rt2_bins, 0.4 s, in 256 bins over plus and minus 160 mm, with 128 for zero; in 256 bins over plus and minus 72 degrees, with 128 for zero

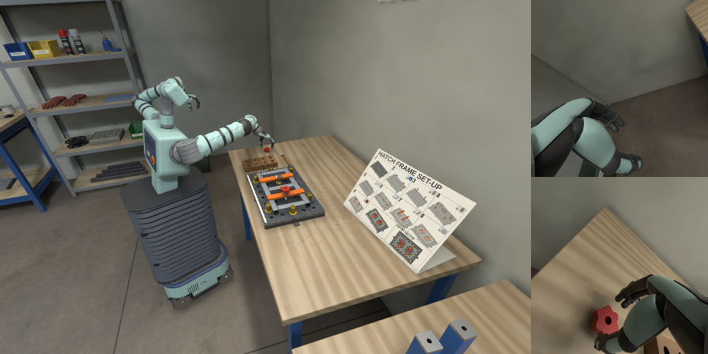R 655 -39 11, 0 0 -100, 76 -65 0, 53, tips 13 7 105, 18 72 106, 3 72 105. L 365 380 236, -1 -1 -100, -94 -34 1, 45, tips 12 -10 105, 18 -68 105, 4 -68 105. Base. Camera -190 -1317 762, 45 71 -54, 82 -57 -5

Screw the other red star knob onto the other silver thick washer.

0 128 128 116 128 128 128 131 128 133 128 128 123 128 129 122 128 128 128 128 128 128 128 112 128 128 128 128 128 128 128 128 128 128 128 128
